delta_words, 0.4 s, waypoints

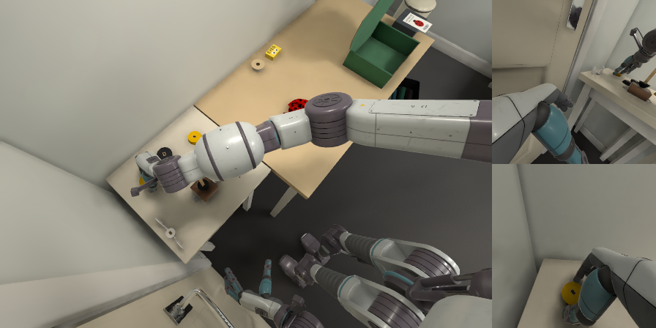R -337 789 247, -34 92 -20, -51 0 86, 35, tips 22 19 153, 22 94 154, 9 55 93. L 28 870 -50, -15 64 75, 97 -4 22, 119, tips 21 14 152, 30 -130 154, 6 -130 154. Base. Camera 1611, 2 93 36, 100 -2 0

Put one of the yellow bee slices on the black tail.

R up 1 tipaway 0 close 9t500506500i500494500m500500499 L right 0i500500500m500500500
